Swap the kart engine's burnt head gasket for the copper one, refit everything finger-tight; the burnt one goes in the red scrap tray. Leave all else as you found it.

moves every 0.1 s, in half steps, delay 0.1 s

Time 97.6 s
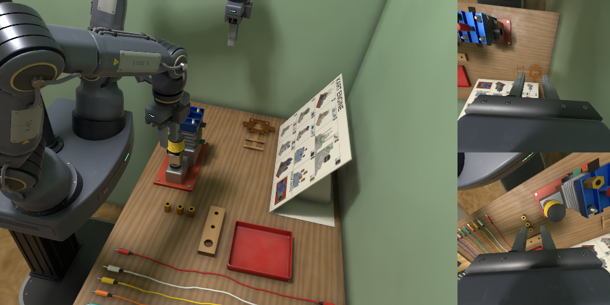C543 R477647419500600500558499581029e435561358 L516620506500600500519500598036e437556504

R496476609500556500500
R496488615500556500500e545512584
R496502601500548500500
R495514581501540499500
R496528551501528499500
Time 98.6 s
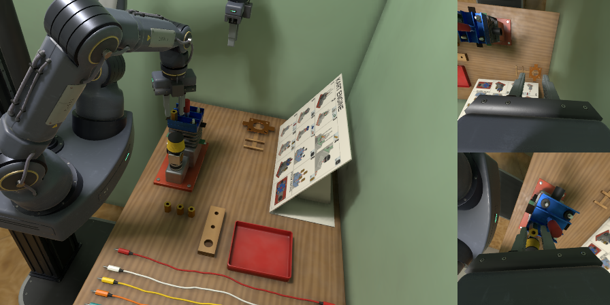C543 R477654452500600500594501533029e448564386 L516620506500600500519500598036e437556504

hold
hold
hold
R497498497500500500472
hold
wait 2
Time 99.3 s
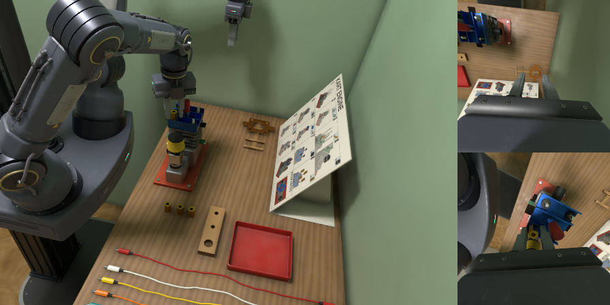C543 R477655452500600500595500533019e448565386 L516620506500600500519500598036e437556504

hold
hold
R499500499501476499500
R499500499501432499500e522514485
R499500499500396500500
R499500499500382500500
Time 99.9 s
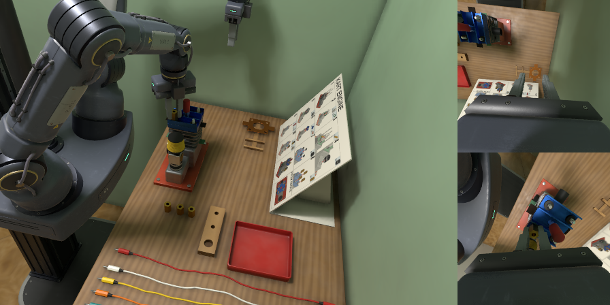C543 R476655452500600500586500551018e450566385 L516620506500600500519500598036e437556504

R499500499500382500500
R499500499500382500500e532528481
R499500499500382500500
R499500499500386500500
R499500499500382500500e534530485
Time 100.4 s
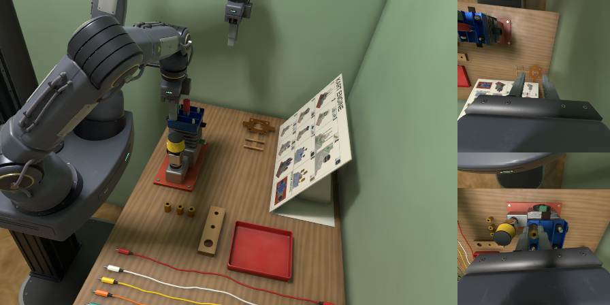C543 R476655452500600500499500600018e458572380 L516620506500600500519500598036e437556504

R499500499500384500500
R499500499500382500500
R499500499500384500500e529536489
R499500499500382500500
R499500499500382500500
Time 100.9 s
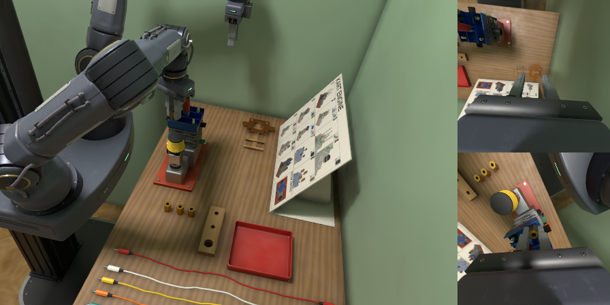C543 R476655452500600500413500549018e465579376 L516620506500600500519500598036e437556504

R499500499500384500500e528536494
R499500499500384500500
R499500499500382500500e527538498
R499500499500384500500
R499500499500382500500e524538498
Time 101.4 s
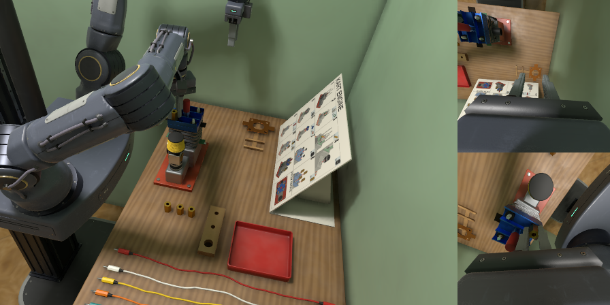C543 R476655452500600500413500450018e472588374 L516620506500600500519500598036e437556504

R499500499499382499500
R499500499500386500500e521538501
R499500499500384500500
R499500499500384500500e517536502
R499500499500382500500
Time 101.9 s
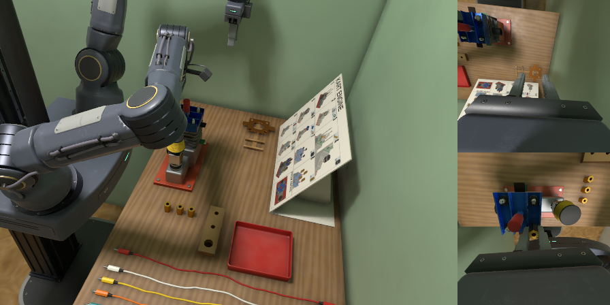C543 R476655452500600500500500400018e477597374 L516620506500600500519500598036e437556504

R499498499500386500500e514534505
R499498499500386500500
R499498499500410500500
R499500499500454500500
R499500499500486500500
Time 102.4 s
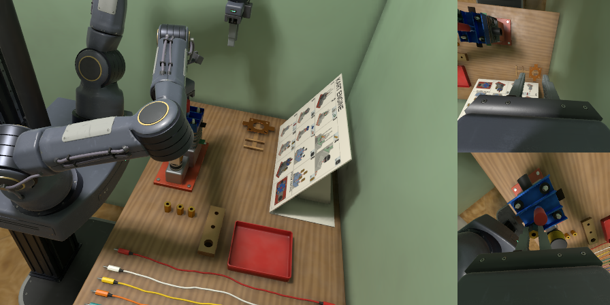C543 R476655452500600500583500445018e480605375 L516620506500600500519500598036e437556504

hold
hold
R499500499500500500514
R499500499500500500509
hold
hold
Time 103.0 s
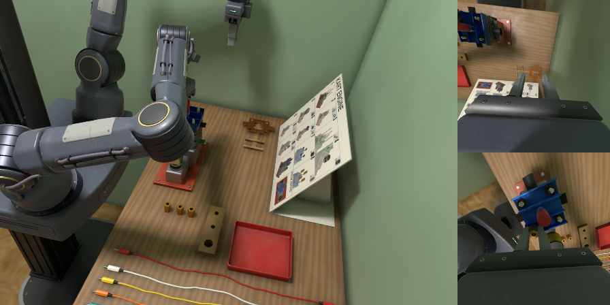C543 R477655452500600500587500451024e480605375 L516620506500600500519500598036e437556504

hold
hold
R496498499501524499500e500500500
R497498500501568499500
R499498499500602500500e491478497
R499498499500612500500
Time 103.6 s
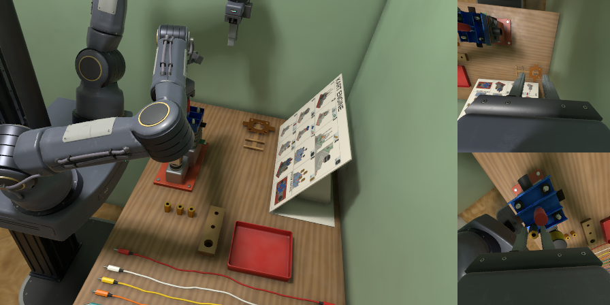C543 R477655452500600500575500434027e480604374 L516620506500600500519500598036e437556504

R499498499500612500500
R496498499500612500500e486470500
R496498499500612500500
R497500497500614500500e484470499
R499498499500614500500
